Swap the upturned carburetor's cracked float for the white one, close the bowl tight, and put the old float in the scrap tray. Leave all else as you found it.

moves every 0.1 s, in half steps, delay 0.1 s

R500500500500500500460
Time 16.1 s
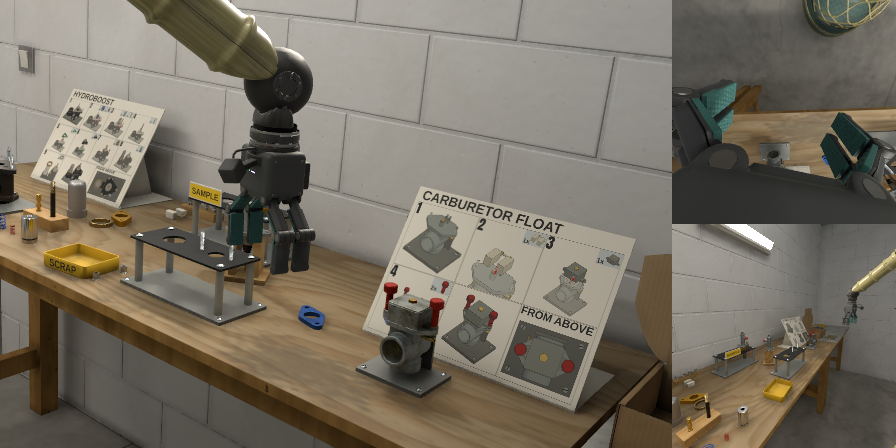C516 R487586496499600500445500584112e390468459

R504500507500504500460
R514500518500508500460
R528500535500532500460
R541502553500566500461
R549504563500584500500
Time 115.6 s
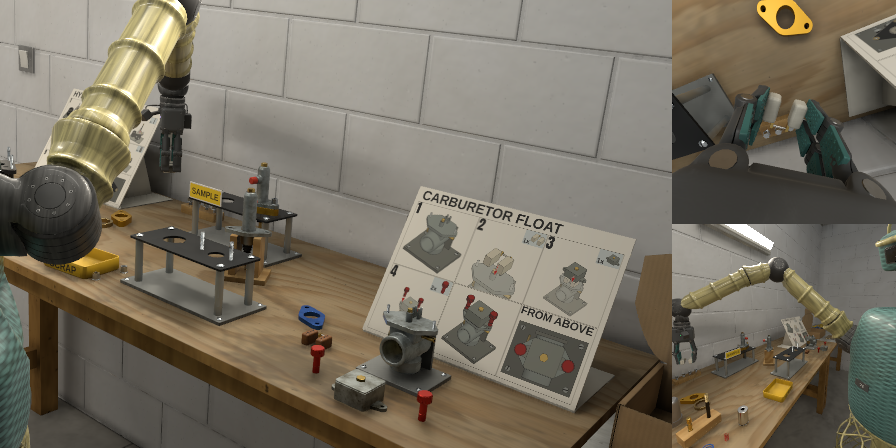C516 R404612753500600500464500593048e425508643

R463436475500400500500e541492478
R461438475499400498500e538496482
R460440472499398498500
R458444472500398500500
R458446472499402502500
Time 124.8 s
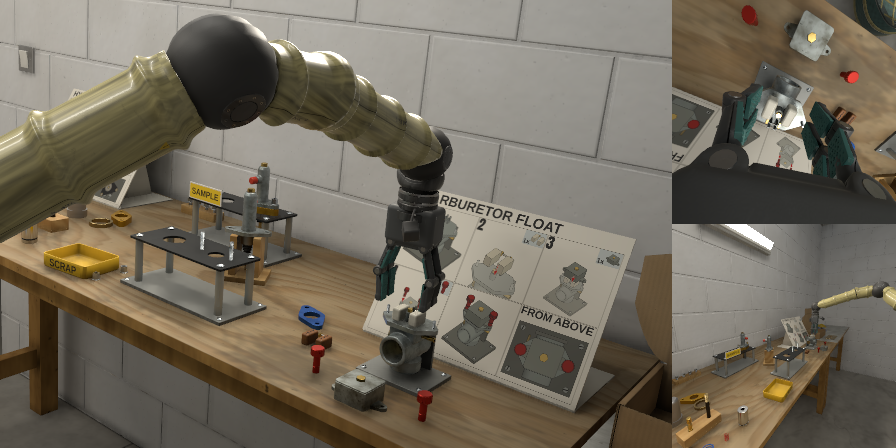C516 R539613543500600500405500532073e475521443

R445528435498394499500e515514402
R451548443498394499500e520530414
R462564456498398501500e526542435
R477574471499404502500e529552456
R487568486500428500500e525546478
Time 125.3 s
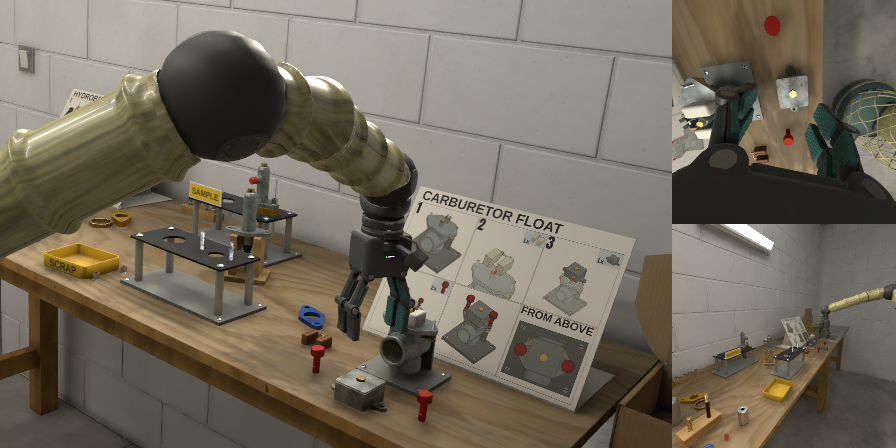C516 R526624528501600500422500438073e481530423

R493548496500466500500
R496526501
R500512500
R500506500
hold
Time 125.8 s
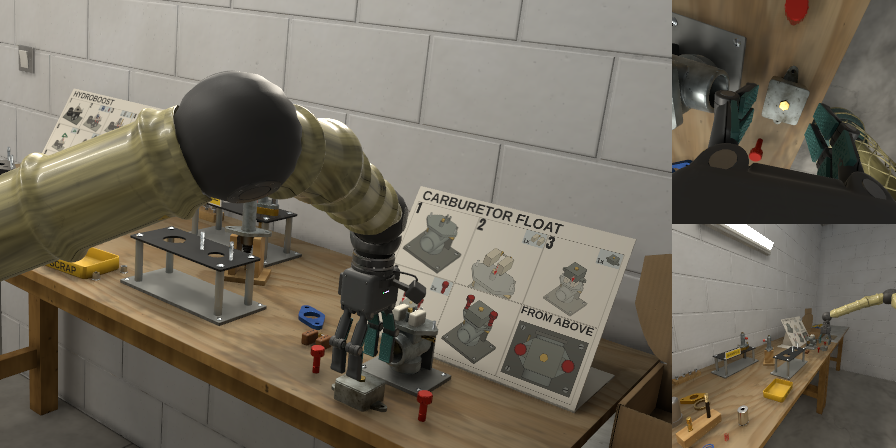C516 R525634527500600500439500421073e483534422

hold
hold
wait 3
R499498502
hold
hold
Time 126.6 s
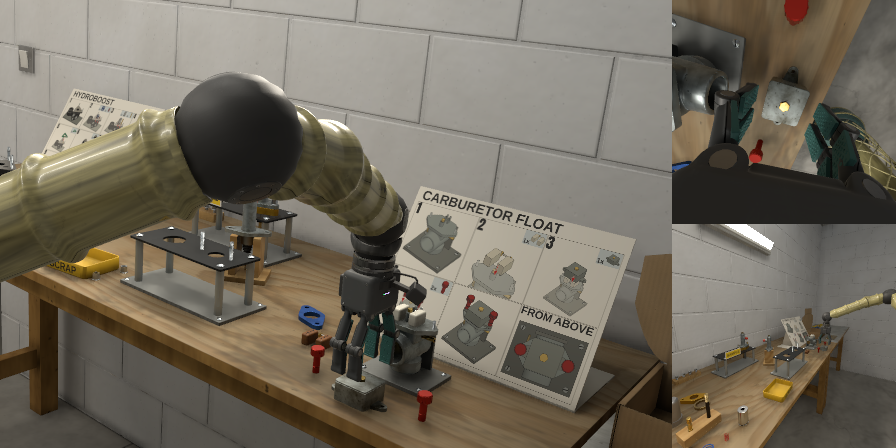C516 R525634527500600500439500421073e483534422

hold
R498510499
R498522501
R498532501
R498538499
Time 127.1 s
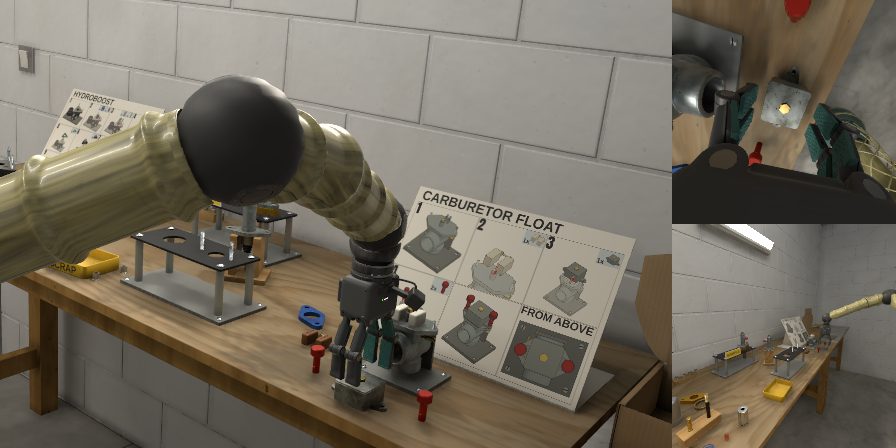C516 R525637527500600500439500421073e484535423

R500532500
R500520500
R498510501
R498506501
hold
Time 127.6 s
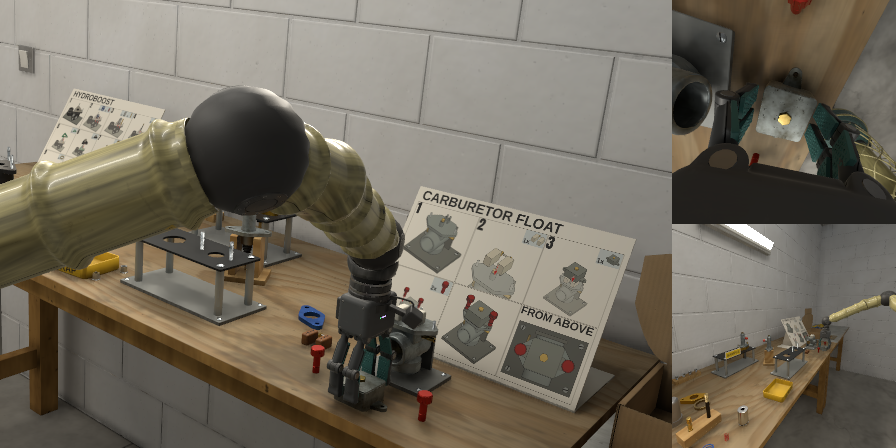C516 R525644527500600500439500421073e485537424

hold
R500500500500500500476
hold
hold
hold
